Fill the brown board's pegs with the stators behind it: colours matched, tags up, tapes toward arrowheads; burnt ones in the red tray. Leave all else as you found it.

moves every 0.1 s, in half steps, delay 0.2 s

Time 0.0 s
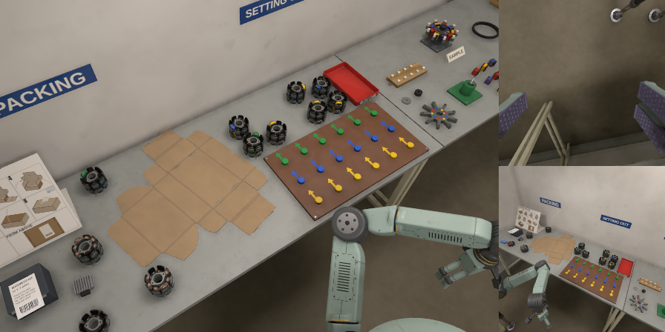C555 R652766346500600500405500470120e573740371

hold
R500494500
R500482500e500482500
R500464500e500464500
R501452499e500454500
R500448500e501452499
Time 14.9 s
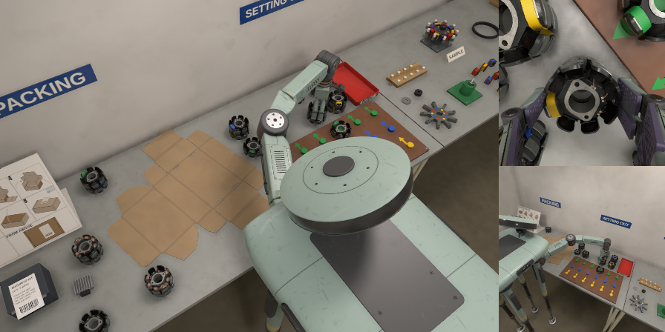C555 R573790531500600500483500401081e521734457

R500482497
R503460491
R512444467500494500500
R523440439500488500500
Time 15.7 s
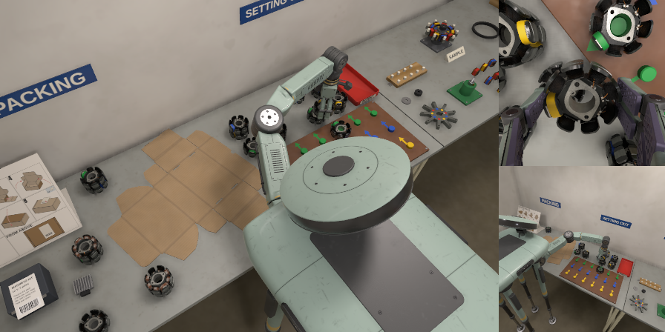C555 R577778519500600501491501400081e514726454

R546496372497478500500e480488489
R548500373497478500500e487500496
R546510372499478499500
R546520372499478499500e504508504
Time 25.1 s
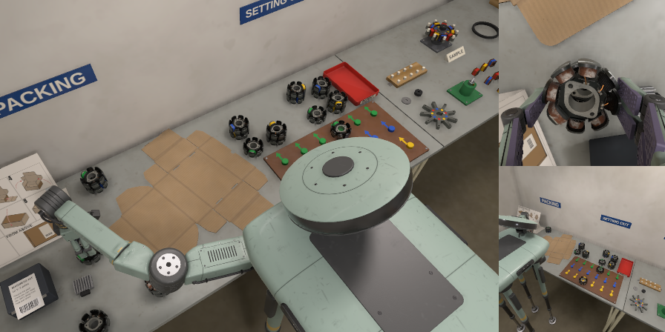C555 R372780380499600500537500407081e450736338

R595490589500486497500
R596492593501484499500
R596494593501484499500
R598496595501484499500
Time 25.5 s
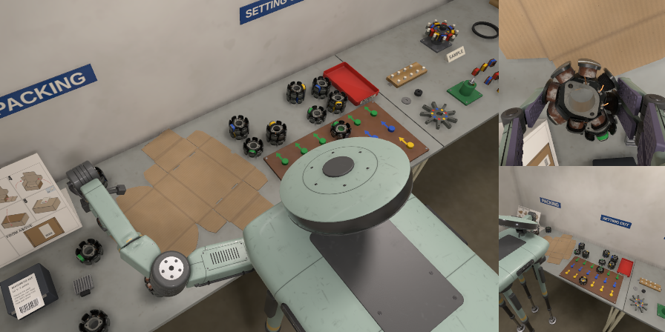C555 R391777399499600499546500411081e452733335

R598496595501484499500
R596496593501484499500
R595498592501486499500
R596500593501486499500
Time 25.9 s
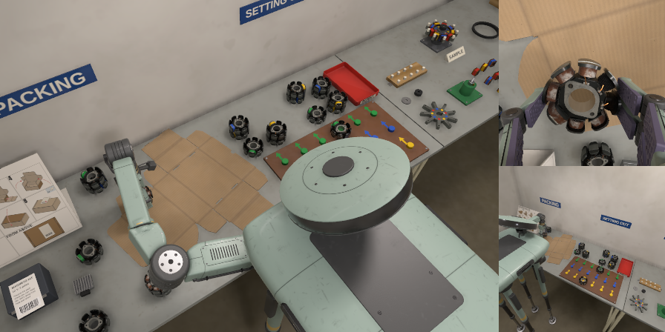C555 R412776419499600500557500418081e451730339

R598500595501484499500
R595500592500484500500
R596500593501484499500
R596502593501486499500
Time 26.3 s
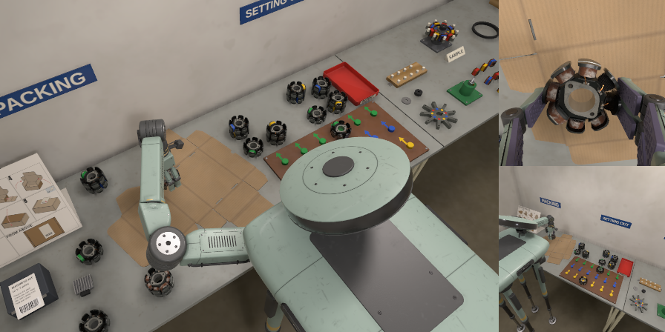C555 R435776441500600499567500426081e448726355

R598504595501486499500
R593504591501486501500
R585502582501486501500
R562500560501490499500
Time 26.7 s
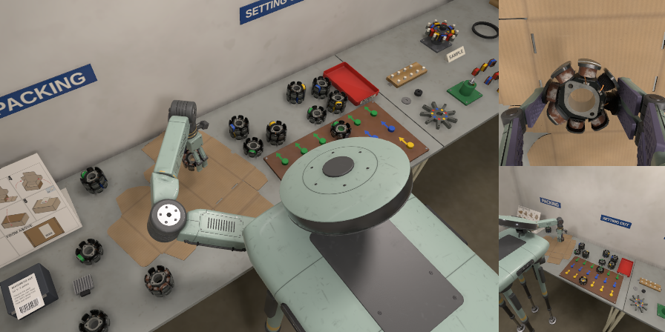C555 R456778462500600499575500434081e448723375

R540500539501494499500
R519500518
hold
hold
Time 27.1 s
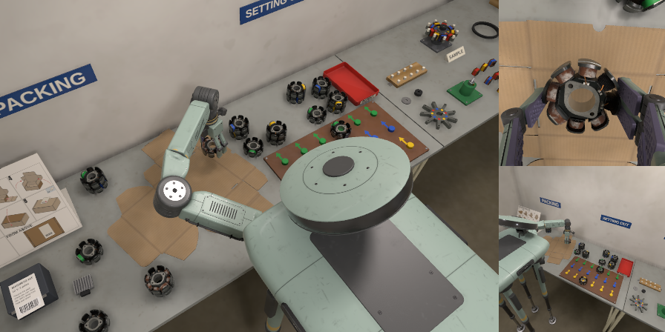C555 R468778473500600499579500439081e450722385

hold
hold
B500498500
B500494500
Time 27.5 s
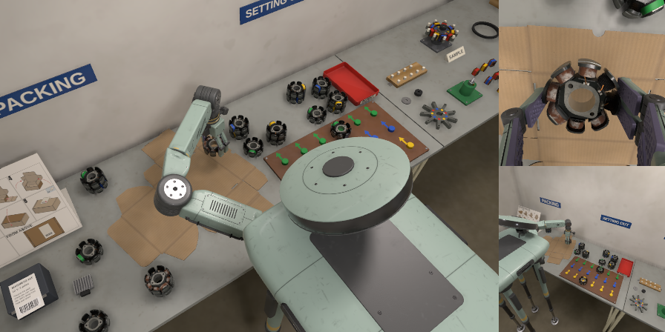C555 R469778474500600500579500439081e450722385

B500489500
B500484500
B501480500
B501476500
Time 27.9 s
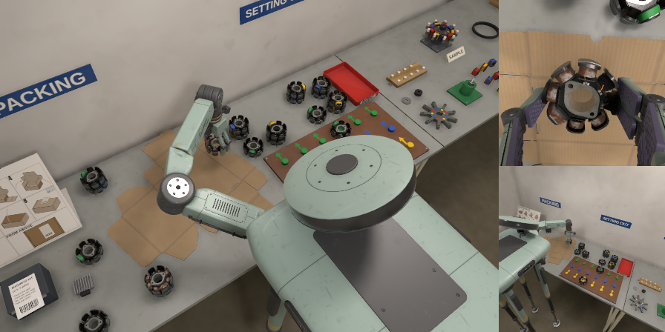C555 R472778476500600500579500439081e453722388

B501472500
B501469501
B501465501
B501463500
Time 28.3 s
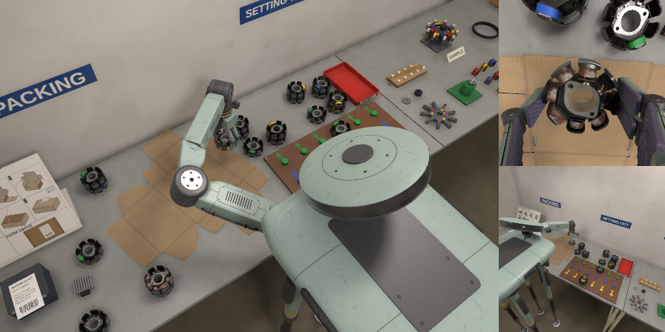C555 R481778482500600500579500439081e463722394

B502461500
B502459500
B502458500
B501457500
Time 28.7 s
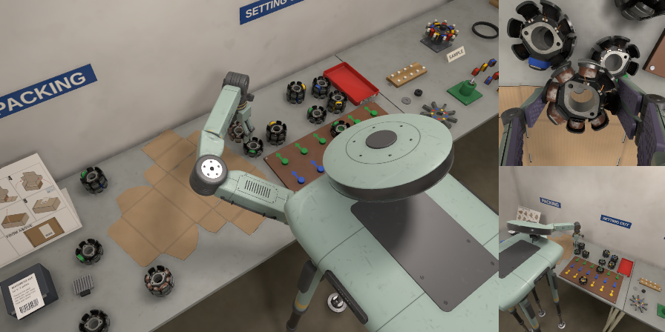C555 R495778492500600500579500439081e477722404

B501457501
B502456501
B502457500
B501458500
